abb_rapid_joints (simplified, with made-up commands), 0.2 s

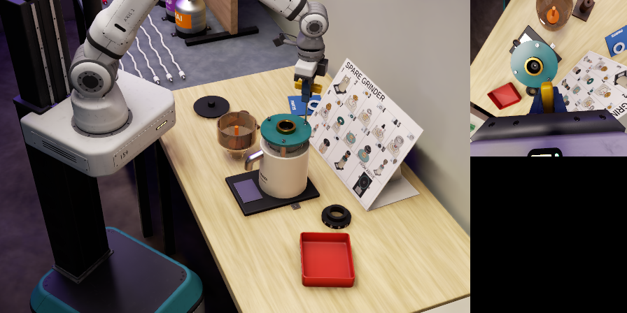R joints -34 29 96 0 54 -159, 517 308 307, 0 0 -100, -23 97 0, 16. Torso joints 574. Base. Camera 1201 -1017 1343, -43 63 -64, 82 57 0
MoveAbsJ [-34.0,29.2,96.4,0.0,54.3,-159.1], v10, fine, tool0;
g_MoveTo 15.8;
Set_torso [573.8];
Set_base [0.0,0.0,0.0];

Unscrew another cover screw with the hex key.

MoveAbsJ [-34.1,29.2,96.2,0.0,54.5,-132.4], v10, fine, tool0;
g_MoveTo 0.0;
